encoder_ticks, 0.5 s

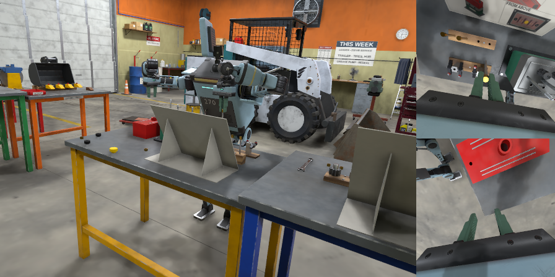R joints 105 73 -49 126 103 -114 -28, 377 -358 1007, 0 -1 -100, 99 -14 0, 40. L joints 135 50 -88 95 100 -103 46, 526 296 1021, 0 1 -100, -1 -100 -1, 12. Torso joints 363. Base. Camera 1785 1018 1269, -81 -52 -27, -55 83 6
3246,2884,1493,3485,3218,748,1730,40,3588,2621,1046,3133,3191,874,2569,12,363,0,0,2048

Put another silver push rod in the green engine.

3247,2883,1494,3484,3218,747,1730,40,3663,2509,1081,3238,3312,859,2814,0,363,0,0,2048
